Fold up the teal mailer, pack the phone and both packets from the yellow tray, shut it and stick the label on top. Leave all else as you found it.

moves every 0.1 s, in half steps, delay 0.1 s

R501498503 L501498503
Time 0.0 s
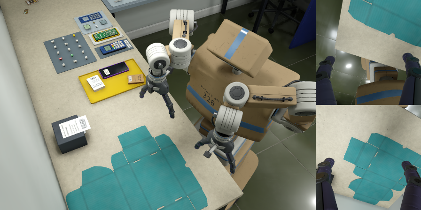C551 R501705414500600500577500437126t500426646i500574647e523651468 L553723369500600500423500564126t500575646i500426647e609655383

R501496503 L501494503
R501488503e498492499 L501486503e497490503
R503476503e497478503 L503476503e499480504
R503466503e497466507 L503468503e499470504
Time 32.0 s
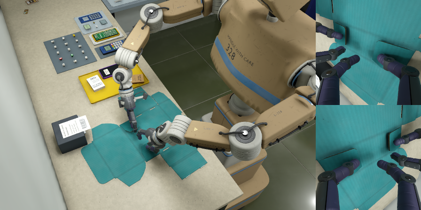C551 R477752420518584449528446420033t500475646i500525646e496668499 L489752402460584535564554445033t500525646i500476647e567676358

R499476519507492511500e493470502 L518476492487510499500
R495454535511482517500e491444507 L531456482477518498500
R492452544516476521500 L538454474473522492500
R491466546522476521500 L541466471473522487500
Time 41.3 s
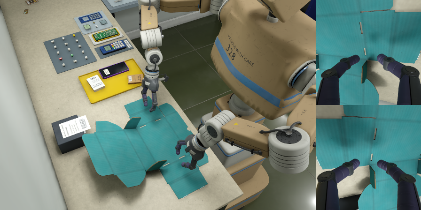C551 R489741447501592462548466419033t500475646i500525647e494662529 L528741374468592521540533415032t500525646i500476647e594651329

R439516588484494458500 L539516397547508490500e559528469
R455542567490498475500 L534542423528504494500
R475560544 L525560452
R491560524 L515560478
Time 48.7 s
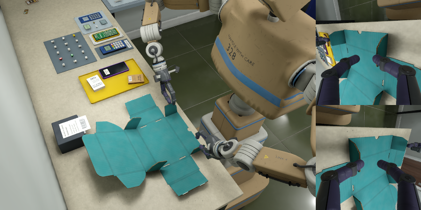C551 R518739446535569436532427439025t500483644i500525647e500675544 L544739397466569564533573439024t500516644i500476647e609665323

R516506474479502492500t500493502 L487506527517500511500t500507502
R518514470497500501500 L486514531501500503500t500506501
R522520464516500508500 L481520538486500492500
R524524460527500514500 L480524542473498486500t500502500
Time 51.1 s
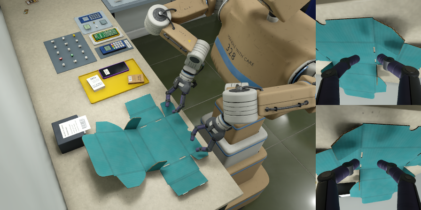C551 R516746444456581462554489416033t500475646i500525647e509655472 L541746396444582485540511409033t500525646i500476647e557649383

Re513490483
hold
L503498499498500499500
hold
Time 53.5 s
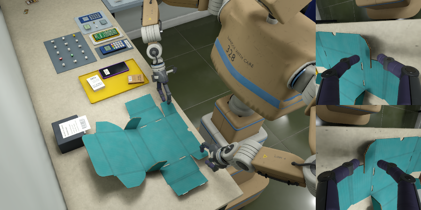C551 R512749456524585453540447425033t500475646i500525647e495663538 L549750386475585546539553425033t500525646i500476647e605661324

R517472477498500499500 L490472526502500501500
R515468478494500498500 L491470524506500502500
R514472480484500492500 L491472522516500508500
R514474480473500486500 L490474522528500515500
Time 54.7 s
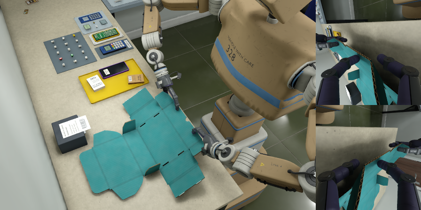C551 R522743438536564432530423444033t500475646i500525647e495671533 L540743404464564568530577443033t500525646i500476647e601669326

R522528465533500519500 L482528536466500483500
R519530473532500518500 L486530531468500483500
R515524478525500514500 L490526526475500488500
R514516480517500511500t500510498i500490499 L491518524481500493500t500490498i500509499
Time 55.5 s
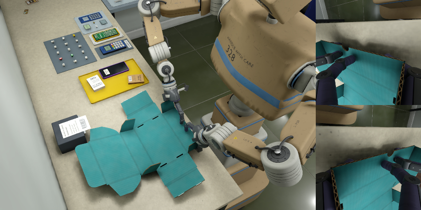C551 R525752432525582449538443427050t500466645i500532646e493669516 L536752410472582550539557428050t500535645i500468645e585667335

R499466515509504548500t500526493 L514466490454498519500t500473493
R491476522514506552500 L516476480447494516500e433440554
R483486532520512555500t500517495 L518486470442490512500t500482494i500547485e413434578
R478496541527512557500t500515494 L521496461436492510500t500486495e389426606
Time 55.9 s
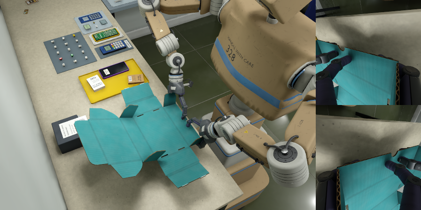C551 R523744435501581441549448430045t500482643i500543646e493664517 L538744407452581533532552421047t500519644i500456646e584661335

R479500539533506560500e530422319 L521502463433496507500t500485494
R482508536537506555500e563420278 L518508464433496502500
R482516525535514548500e606428254 L506506472444486502500t500482492i500528489
R478518517531518542500t500507499i500475491e630456288 L501510475451482501500t500516506i500477510
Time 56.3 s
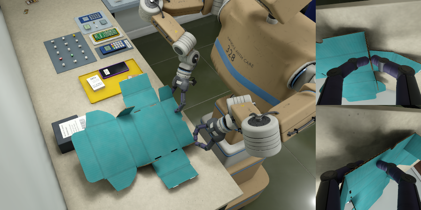C551 R519743442469582451555473421017t500487641i500520643e501652485 L542745399444583500535524409000t500510641i500499636e561650367

R481516512527514531500t500504500i500481497e605482360 L499506485466484500500t500515505
Rt500504499i500481499
Rt500506498i500482500 Lt500504501
Rt500507498
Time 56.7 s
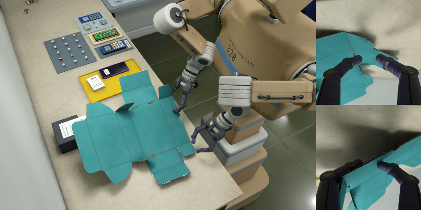C551 R517744443457579456553483417027t500481644i500524641e512650470 L542746396444581481542508409029t500524646i500479646e557650384

R491512507
Rt500509497
R493514508517506506500 L497490503503504497500
R494518511510504502500 L481476510509510493500
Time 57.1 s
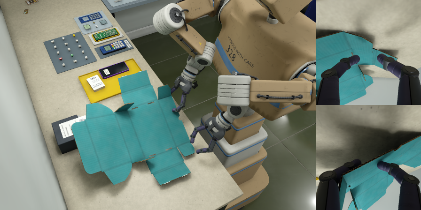C551 R517744443456579456553483417029t500478645i500524641e511650471 L542746396445581481542507409033t500525646i500476646e557649383

R493520512503500497500 L468464516515514489500
R495520513500498496500 L463460518518514487500
R501524513500496494500t500507497i500484499e445546588 L459466519519514488500
R501522513502494494500t500504498i500486499e440560625 L452482518521510489500
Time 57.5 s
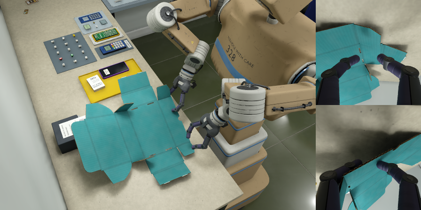C551 R517746444462577448554473420025t500481645i500522643e500657486 L534739399450587494535513407033t500525646i500476646e565643361

R495518513503494497500t500502499i500490500e457554625 L448492519524508488500
R494514511504492500500t500501500i500492500e476536596 L447496516524508488500
R501516509503490497500t500499501i500494501e488536598 L450496513521506489500
R501518509498488493500t500499500i500496501e501552627 L458496510518504492500
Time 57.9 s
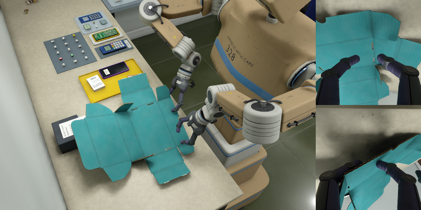C551 R516748445465575444555468423026t500480645i500522644e494666507 L524738403458590509531524408033t500525646i500476646e569646353

R498516512494486493500t500499500i500497501e514558632 L462496509515504493500
R493514512491486496500i500497501 L462506509516504491500
R496512511489486496500i500497500 L457522507518504492500
R496512509488488493500t500499500i500498500e527526570 L454536504518502492500
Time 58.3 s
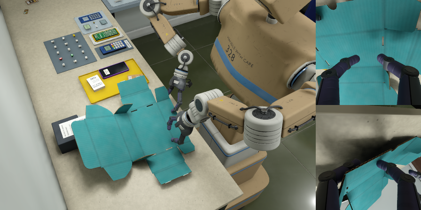C551 R516751447474573437559460430030t500477646i500523646e497679536 L514739405465591523531534411033t500525646i500476646e569651351

R499514508488488493500e526522557 L454540502516502491500
R499510508489490496500i500499500e519512539 L464530504514502492500
Re507502520 L484514503
Ri500500499
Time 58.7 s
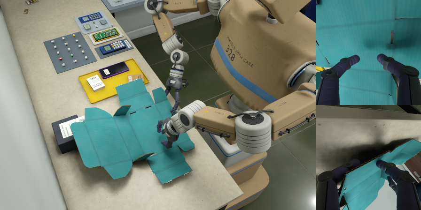C551 R515754449482569429562452438031t500476646i500523647e502682545 L505747407472590533532542415033t500525646i500476646e566658355

hold
Ri500501500
hold
Rt500501500i500499500
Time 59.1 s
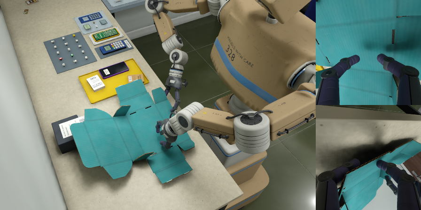C551 R515754449483568429562452438031t500476646i500523646e502682545 L505747407471590533532542415033t500525646i500476646e566658355

Ri500498500 L501496498
R503498499502500501500
hold
Ri500499500
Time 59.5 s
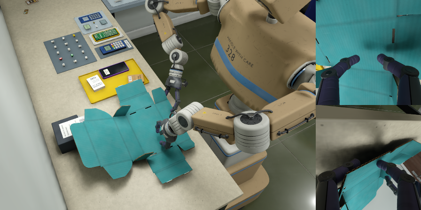C551 R515754449482569429562452438031t500476646i500523646e501682545 L505747406471590533532542415033t500525646i500476646e566658355

hold
L504500500
L505518504500496500500
L505534508500492500500
L503534508
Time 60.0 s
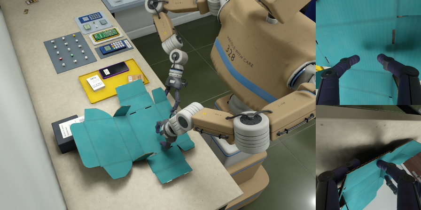C551 R515754449482569429562452438031t500476646i500523646e501682545 L505749407471590533533542415033t500525646i500476646e566660355

R501498503t500499500 L503524503
R495496513500498500500 L503512499499498502500
R486496525500496500500i500502500 L504506500
R481498533500494500500i500502500 Lt500504501
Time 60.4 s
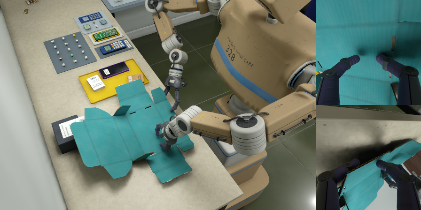C551 R515754450483569429562452438031t500475646i500523646e502681546 L505754408470590532535541416030t500522645i500476646e566664356

R478498535501494498500 L504504501
R476496534509496486500 L504506500t500505501
R471494532520500471500 L504508500t500505502
R471492525526502461500t500501500 Lt500506502
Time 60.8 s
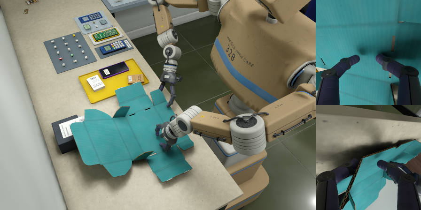C551 R510754457489571430563451440034t500474646i500525646e503675553 L505755408469590531535541416030t500522645i500476646e566664356

R475492516530502454500 L504506500
R478494513532502450500 L504506500t500507502
R481494510530500454500e472462438 Lt500508502
R487494506520500471500 L504506500t500509503
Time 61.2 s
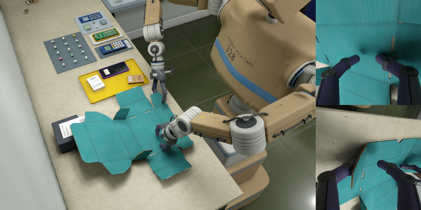C551 R505753462512583445545446429033t500475646i500525646e499665547 L505755408469590531535541416029t500522645i500476646e566665356

R496494500509500488500 Lt500510503
hold
Lt500512503
R503498499
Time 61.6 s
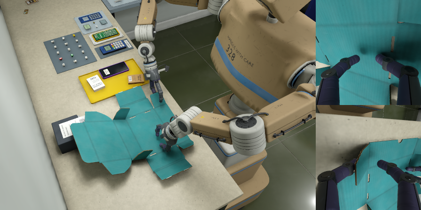C551 R503753463524585452538447424033t500475646i500525646e497662542 L505755408469590531535541416030t500522645i500476646e566664357

Lt500513504
hold
R503498497 Lt500513504
Lt500514503
R501498498 Lt500514503
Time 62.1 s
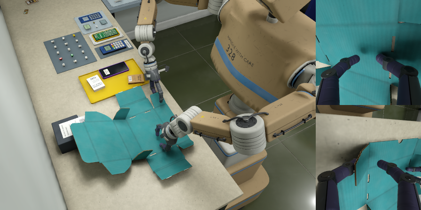C551 R503753463524585452538447424033t500475646i500525646e496662541 L505755408469590531535541416030t500523646i500476646e565664357

Lt500515503
hold
R501486503 Lt500515503
R495468507 Lt500516503
R497458503
